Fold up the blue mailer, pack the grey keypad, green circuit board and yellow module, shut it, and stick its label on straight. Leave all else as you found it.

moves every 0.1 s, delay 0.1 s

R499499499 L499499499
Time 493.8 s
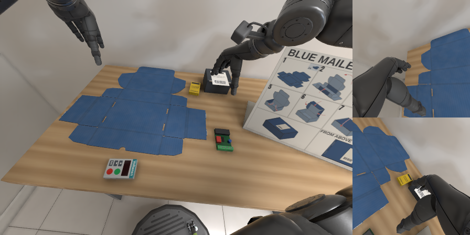C549 R543558342500600500467500594096t515488623i521606624m504606625r487607622l472604602e615505273 L444542349500600500533500406096t515512623i521394624m504394625r487393622l472396602e405527271 E480541

R500495498 L500495498
R500488497501500500500e501491498 L500487497501500500500e506502503
R500479497e500480497 L500477496e509499504
R500471497e499472497 L500471496e513494503
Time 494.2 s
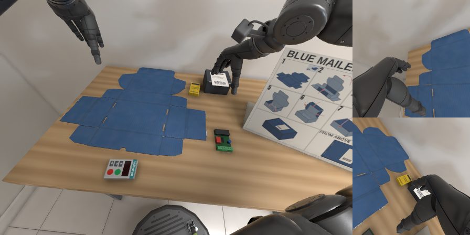C549 R543557343500600500467500594096t515488623i521606624m504606625r487607622l472604602e615506273 L443541350500600500533500406096t515512623i521394624m504394625r487393622l472396602e405529273 E480541

R500468498e497470497 L500469497e515488503
R499472499e497472498 L499473499e514487502
R499477500e497474499 L499478500e511487500
R499480500e498476499 L499481500e510487500
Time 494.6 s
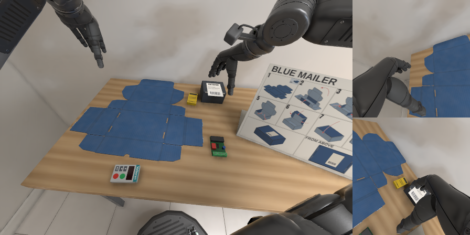C546 R541557349500600500466500594096t515488623i521606624m504606625r487607622l472604602e612506278 L441541355500600501534501406096t515512623i521394624m504394625r487393622l472396602e408536279 E480541

R499480499e499476499 L499481500e509487499
R499480499e498475500 L499480499e511488500
R499481499500500500500e498475501 L499482499e511490501
R499487500e498480502 L499489500e511496502
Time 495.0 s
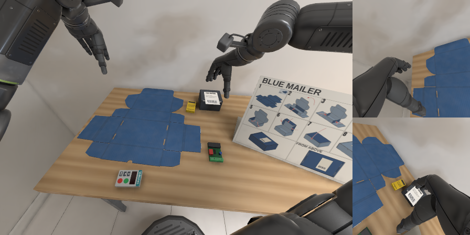C544 R539559353500600500466500594096t515488623i521606624m504606625r487607622l472604602e610506282 L439543359500600501534501406096t515512623i521394624m504394625r487393622l472396602e410541283 E480541

L499497501499500500500e509501503
R499499500 Le505503502
L499500499500500500500
R499497498500500500500
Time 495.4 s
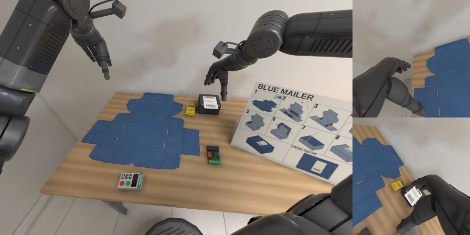C543 R538562355500600500466500594096t515488623i521606624m504606625r487607622l472604602e609505284 L438547362500600499534499406096t515512623i521394624m504394625r487393622l472396602e413545285 E480541

L499497497
hold
B497504496
B492512488
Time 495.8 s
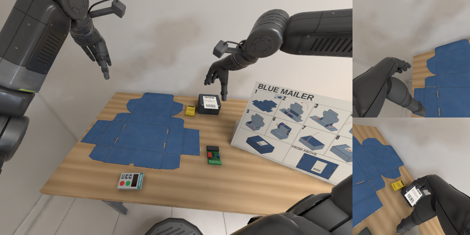C543 R538562355500600500466500594096t515488623i521606624m504606625r487607622l472604602e609505284 L438546362500600500534500406096t515512623i521394624m504394625r487393622l472396602e412545285 E480541

B485522478
B478532469
B473540461
B469548454
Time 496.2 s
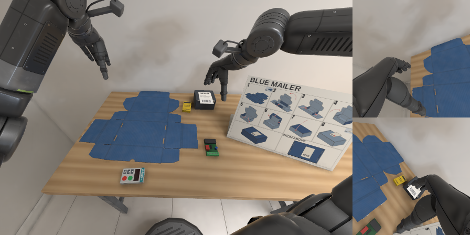C544 R537562354500600500466500594096t515488623i521606624m504606625r487607622l472604602e608505286 L438546360500600500534500406096t515512623i521394624m504394625r487393622l472396602e411545284 E480541

B466553448
B465555446
B465555446
B465555447
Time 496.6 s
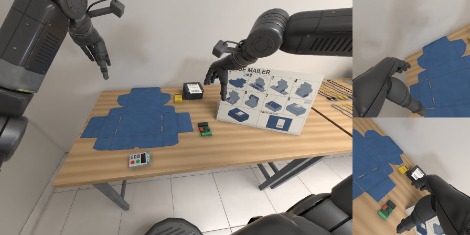C543 R538562355500600500466500594096t515488623i521606624m504606625r487607622l472604602e609505289 L438546361500600500534500406096t515512623i521394624m504394625r487393622l472396602e413545287 E480541

B467551450
B470547454
B475540461
B480531470
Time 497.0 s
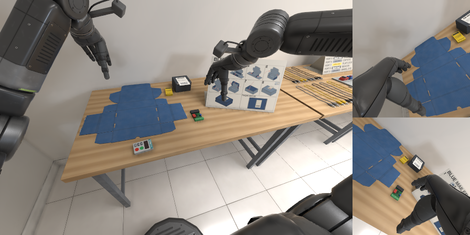C543 R538562355500600500466500594096t515488623i521606624m504606625r487607622l472604602e610505289 L439546362500600500534500406096t515512623i521394624m504394625r487393622l472396602e413545287 E480541

B485521478
R501501503 B492511488
hold
hold
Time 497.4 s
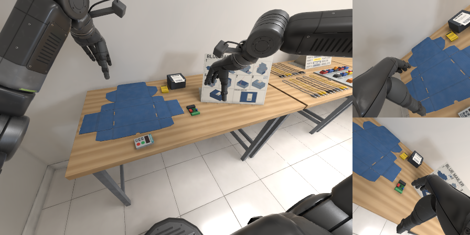C543 R538561356500600500466500594096t515488623i521606624m504606625r487607622l472604602e610505285 L439546362500600500534500406096t515512623i521394624m504394625r487393622l472396602e413545287 E480541

hold
hold
hold
hold
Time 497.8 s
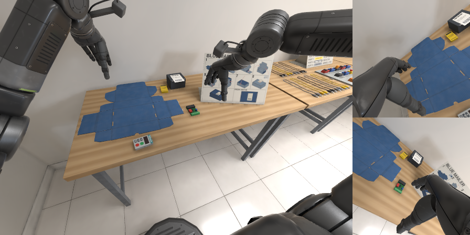C544 R538562355500600500466500594096t515488623i521606624m504606625r487607622l472604602e608505284 L439546361500600500534500406096t515512623i521394624m504394625r487393622l472396602e412545285 E480541

hold
hold
hold
E508506
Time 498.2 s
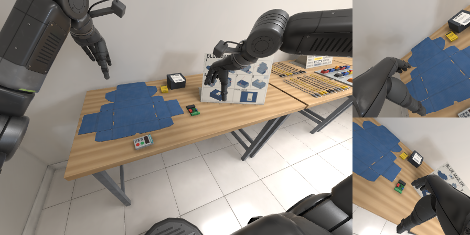C543 R538562355500600500466500594096t515488623i521606624m504606625r487607622l472604602e609505284 L439546362500600500534500406096t515512623i521394624m504394625r487393622l472396602e413545285 E480541

R499498498 E531522
E558542
E574553
E569550
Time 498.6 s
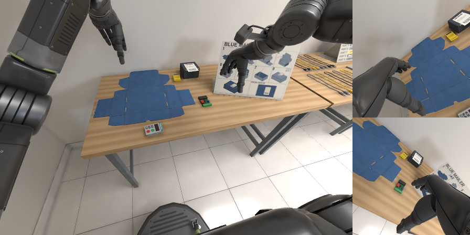C549 R556560350500600500480500598096t515488623i521606624m504606625r487607622l472604602e615503269 L458544370500600500520500402096t515512623i521394624m504394625r487393622l472396602e421543299 E488547

hold
hold
hold
hold
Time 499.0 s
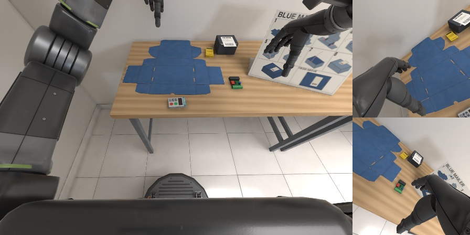C558 R578557339500600500499500600096t515488623i521606624m504606625r487607622l472604602e621500248 L486541378500600500501500400096t515512623i521394624m504394625r487393622l472396602e436540315 E500555

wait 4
R501499498
R505499498500501500500
R512500497500501501500
R518501496500502502500
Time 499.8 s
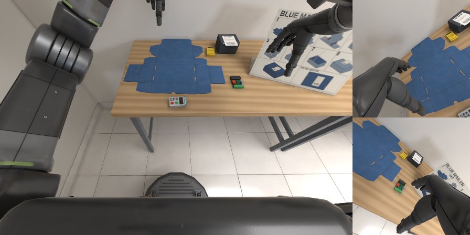C558 R579557339500600500500500600096t515488623i521606624m504606625r487607622l472604602e622501247 L487541378500600500500500400096t515512623i521394624m504394625r487393622l472396602e437540315 E500555

R524504494499502503500
R527506493499502503500e514520487
R530510491498502504500e515525486
R530514490498501505500e516531486
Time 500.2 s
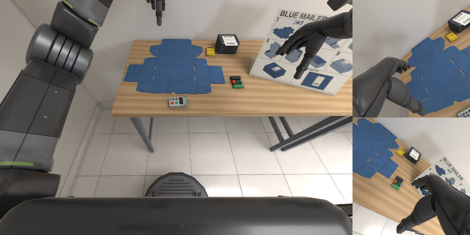C558 R588559337496600499503501600096t515488623i521606624m504606625r487607622l472604602e627508243 L487541378500600500500500400096t515512623i521394624m504394625r487393622l472396602e437540315 E500555

R529520489497500506500
R525526489496498507500
R519531490496496508500
R511537491495494509500
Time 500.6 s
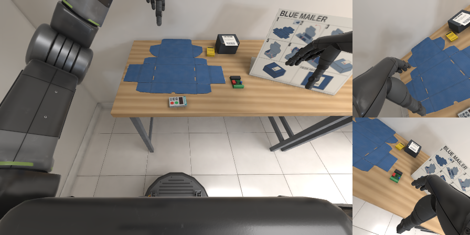C558 R600567333488599495503505600096t515488623i521606624m504606625r487607622l472604602e633523238 L487541378500600500500500400096t515512623i521394624m504394625r487393622l472396602e437540315 E500555

R501541493495491510500e509555502 L498499499
R490544496495487511500e505558510
R478545500496483511500e500561518
R466544502496480511500e495560524
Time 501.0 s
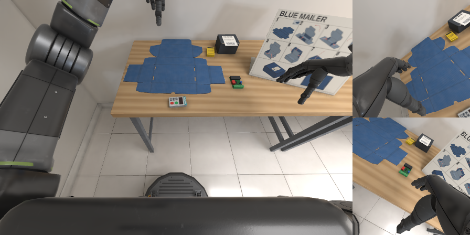C558 R601583330475596487490511599096t515488623i521606624m504606625r487607622l472604602e637544239 L486541378500600500500500400096t515512623i521394624m504394625r487393622l472396602e436540315 E500555

R455538507499477510500e489556532
R448534512502475508500e483552538
R443528518505475506500e478547543
R439521521507475504500e473540546
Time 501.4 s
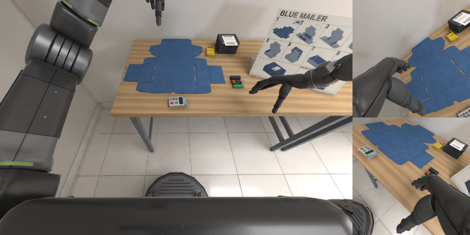C558 R584599333468591475458510590096t515488623i521606624m504606625r487607622l472604602e633567250 L486541378500600500500500400096t515512623i521394624m504394625r487393622l472396602e436540315 E500555

R435516520508474502500e469533549
R431510518510472501500e465526550
R429505516511472500500e462519549
R429501513511472499500e460512548
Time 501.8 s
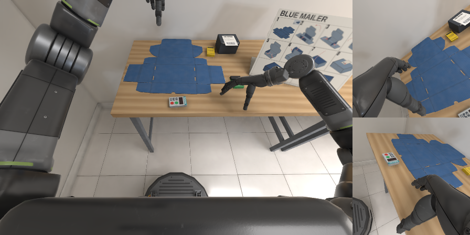C558 R560607341474593474428499570096t515488623i521606624m504606625r487607622l472604602e621581269 L487541378500600500500500400096t515512623i521394624m504394625r487393622l472396602e436540315 E500555

R429497509511473498500e459506546
R432494506512474497500e459501543
R437491503512475497500e460496538
R444491500511477496500e462493533
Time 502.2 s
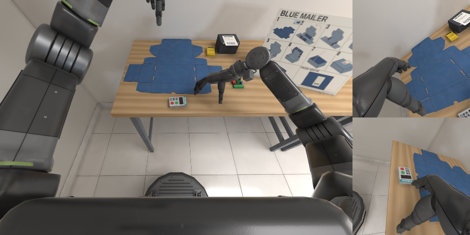C558 R533607345485597480408493538096t515488623i521606624m504606625r487607622l472604602e605584288 L487541378500600500500500400096t515512623i521394624m504394625r487393622l472396602e437540315 E500555

R449491498510479496500e464491529
R455491497510481496500e467491525
R462491497509484496500e471490520
R469493496507487497500e476491515
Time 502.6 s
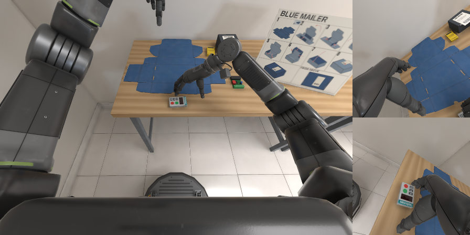C558 R513604346495599491400496508096t515488623i521606624m504606625r487607622l472604602e591581300 L487541378500600500500500400096t515512623i521394624m504394625r487393622l472396602e437540315 E500555

R476494496506490498500
R483495496504492498500
R491497498503496499500
R497498499
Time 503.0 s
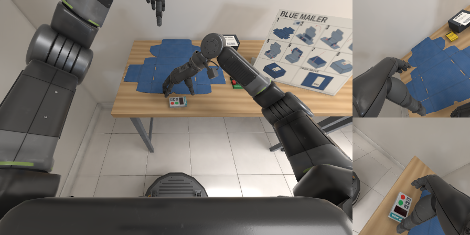C558 R503602345500600499400500492096t515488623i521606624m504606625r487607622l472604602e583578305 L487542378500600500500500400096t515512623i521394624m504394625r487393622l472396602e437540315 E500555

hold
R500499499500500500500
hold
hold
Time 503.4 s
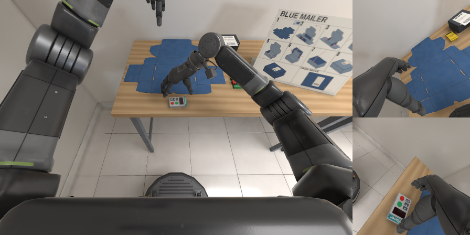C558 R502602345500600500400500491096t515488623i521606624m504606625r487607622l472604602e583578305 L487542378500600500500500400096t515512623i521394624m504394625r487393622l472396602e437540315 E500555

hold
R500498499
R500497498
hold
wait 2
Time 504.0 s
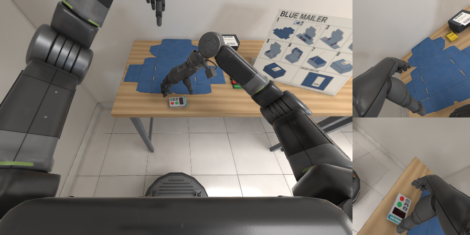C558 R502601345500600500400500491096t515488623i521606624m504606625r487607622l472604602e583578305 L487542378500600500500500400096t515512623i521394624m504394625r487393622l472396602e437540315 E500555

R500514503
R500528507
R499535507
R499528505
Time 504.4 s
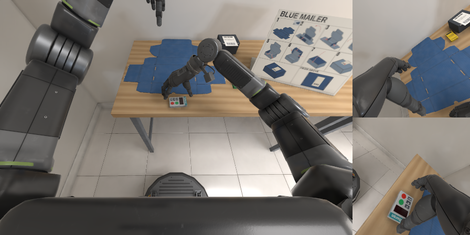C558 R502608347500600500400500491096t515488623i521606624m504606625r487607622l472604602e582580304 L487542378500600500500500400096t515512623i521394624m504394625r487393622l472396602e437540315 E500555

R499521501
R500516500
R500512499
R500509499
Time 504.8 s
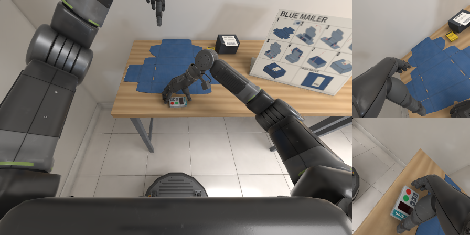C558 R502617348500600500400500491096t515488623i521606624m504606625r487607622l472604602e581584303 L487542378500600500500500400096t515512623i521394624m504394625r487393622l472396602e437540315 E500555

R500505499
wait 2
Rt500502501i500498501m500497500r500497500l500498501
Rt500505501i500495501m500495500r500495500l500497502
Rt500504501m500495500r500495500
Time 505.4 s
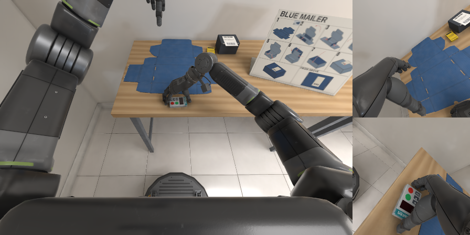C558 R502619348500600500400500491096t515488623i521605624m504606625r487606622l472604603e581585302 L487542378500600500500500400096t515512623i521394624m504394625r487393622l472396602e437540315 E500555

Rt500506500i500494500m500494500r500495500
Rt500506500i500495500m500494500r500495500l500497502
Rt500506500i500495500m500494500r500495500l500496502
Rt500506500i500495500m500494500r500495500
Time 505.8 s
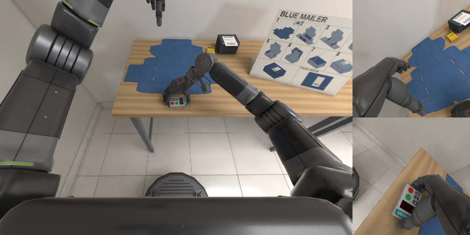C558 R502619348500600500400500491087t515496624i521597625m504600625r488599622l472601604e581585302 L487542378500600500500500400096t515512623i521394624m504394625r487393622l472396602e437540315 E500555

Rt500501500i500499500m500494500r500495500
Rm500494500r500495500l501498501
Rm500499500r500501500
Rt500510501i500496500r500499500l500494503
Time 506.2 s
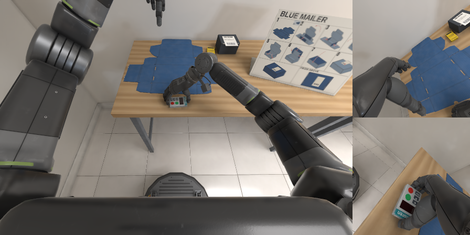C558 R502619348500600500400500491083t516497624i521595625m504594625r488594621l472597606e581585302 L487542378500600500500500400096t515512623i521394624m504394625r487393622l472396602e437540315 E500555

Rt500516502i500493501m500498501
Rt500519501i500491501m500496501
R499499499r500497500
Rm500495500
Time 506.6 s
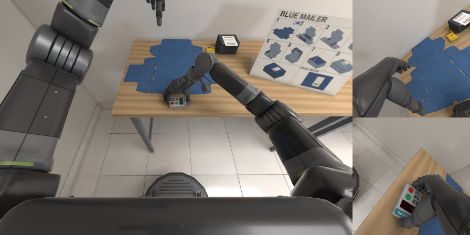C558 R502619348500600500400500491080t516499624i521595625m504595625r487595621l472591608e581585302 L487542378500600500500500400096t515512623i521394624m504394625r487393622l472396602e437540315 E500555

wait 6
R500498499
hold
R500494499t498517500
R499480499
R501466499
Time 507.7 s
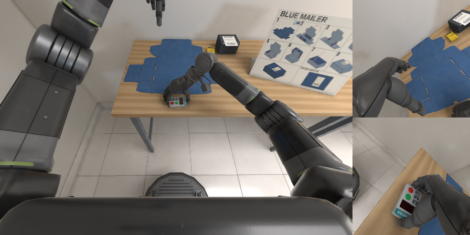C558 R502618348500600500400500491080t516499624i521595625m504595625r487594621l472591608e581585302 L487542378500600500500500400096t515512623i521394624m504394625r487393622l472396602e437540315 E500555

R508464499500504500500
R520473499500509500500
R539481499500518500500e538493487
R557485500500526500500
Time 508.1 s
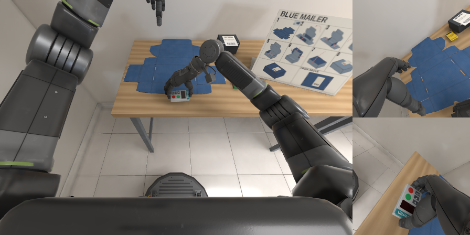C558 R505607348500600500400500496080t515499624i521594625m504595625r487595621l472591608e585581303 L487542378500600500500500400096t515512623i521394624m504394625r487393622l472396602e437540315 E500555

R572488501500533500500
R577491500499535500500
R578493501500535500500
R574496500500533500500t500517501r500496501
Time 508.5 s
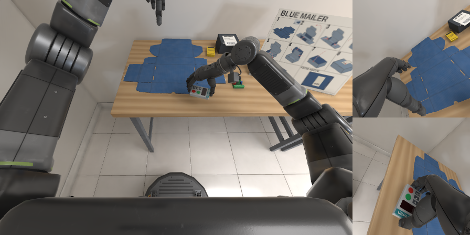C558 R531602348500600500407500536080t515499624i521594625m504595625r487595621l472591608e606578291 L487541378500600500500500400096t515512623i521394624m504394625r487393622l472396602e437540315 E500555

R572498500500531500500
R571500501499530499500
R572502501499530499500t501517501r501498500
R572504501500531500500e526479459
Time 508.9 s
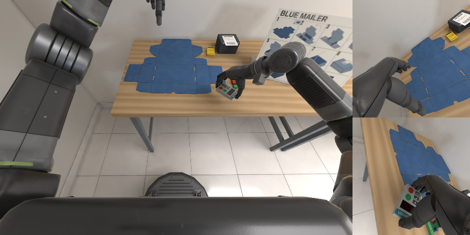C558 R560601349500600500431500572080t515499624i521594625m504595625r487594622l472591608e623574273 L487541378500600500500500400096t515512623i521394624m504394625r487393622l472396602e437540315 E500555

R573505501500531500500
R569506501500529499500
R560508501500525499500
R550510501500521499500
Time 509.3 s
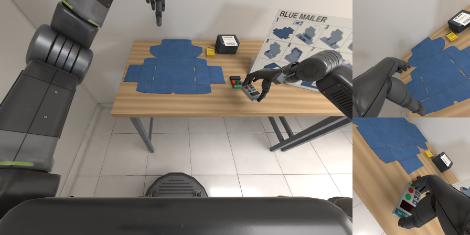C558 R589604350499600500466500594080t516499624i521594625m504595625r488595622l472591608e631566258 L487542378500600500500500400096t515512623i521394624m504394625r487393622l472396602e436541315 E500555

R537515501500516499500
R527521501500512499500
R514523500500507500500
R507523499
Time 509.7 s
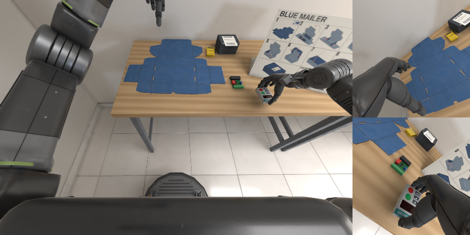C558 R605610351500600500489500599080t516499624i521594625m504595625r488595622l472591608e634564253 L487542378500600500500500400096t515512623i521394624m504394625r487393622l472396602e436541315 E500555

R501518499
R499513499t500512501i500493501m500496500r500498500
R499506499t500504500i500498500m500499500r500499500
Rt500499500i500501500m500501500r500501500l500501500
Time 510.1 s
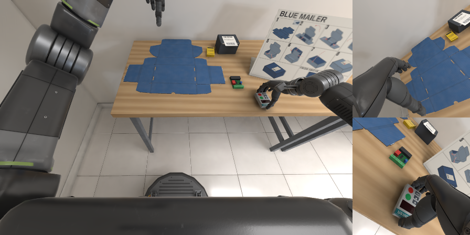C558 R607618351500600500492500600080t516499624i521594625m504595625r488595622l472591608e633566252 L487542378500600500500500400096t515512623i521394624m504394625r487393622l472396602e436541315 E500555

R499499499t500499500m500502500r500502500
Rt500499500i500502500m500502500r500503500l500502499
Rt500499500i500503500m500503500r500503500l500503499
Rt500495500i500505500m500507500r500505500l500507497
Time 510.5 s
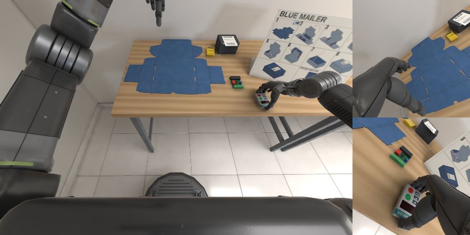C558 R607619351500600500492500600084t516497624i521596625m504596625r488597622l472592608e633566252 L487542378500600500500500400096t515512623i521394624m504394625r487393622l472396602e436541315 E500555

Rt500491499i500508499m500512500r500507500l500509496
Rm500512500r500507500l500508496
Rm500509500r500505500l500507496
Ri500501500
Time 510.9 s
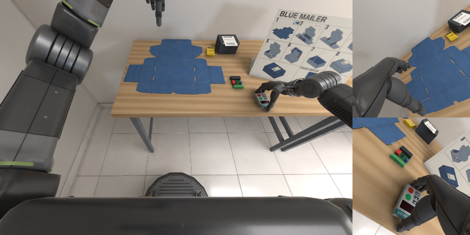C558 R607619351500600500492500600096t516488623i521605624m504607625r488604622l472600605e633566252 L487542378500600500500500400096t515512623i521394624m504394625r487393622l472396602e436541315 E500555

Rm500501500
Rm500499500
Rm500496500
Rm500496500
hold
Rm500498500
hold
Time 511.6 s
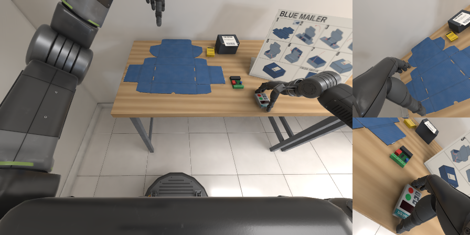C558 R607619351500600500492500600096t516487623i521606624m504607625r488607622l473602603e633566252 L487542378500600500500500400096t515512623i521394624m504394625r487393622l472396602e436541315 E500555

hold
R499485499
R498471499
R494458501
R488453503
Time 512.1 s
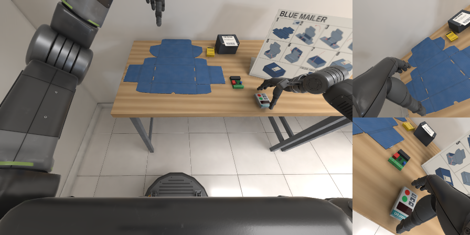C558 R607612351500600500492500600096t516487623i521606624m504607625r488607622l473602603e633564252 L487542378500600500500500400096t515512623i521394624m504394625r487393622l472396602e436541315 E500555

R481452507
R478456508
R483472506
R492487502
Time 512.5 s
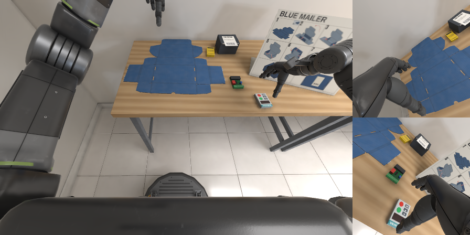C558 R600595354500600500492500600096t516487623i521606624m504607625r488607622l473602603e632564258 L487542378500600500500500400096t515512623i521394624m504394625r487393622l472396602e436541315 E500555

hold
R500499498
hold
Lt505497501i500497499m500499500
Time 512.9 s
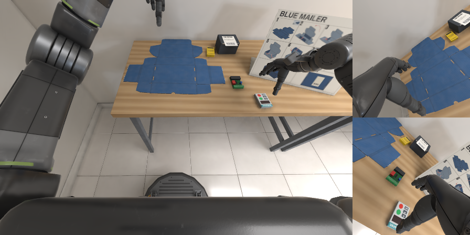C558 R599594354500600500492500600096t516487623i521606624m504606625r488607622l473602603e631564260 L487542378500600500500500400096t515512623i521394624m504394625r487393622l472396602e436541315 E500555

Lt534476501i501487494m500492499r500497499
Lt556446489i503478488m500478495r499488496l498496497
Lt551421468i505469477m500465486r497476488l494493495
Lt513414454i504476480m500469484r496473484l491487489
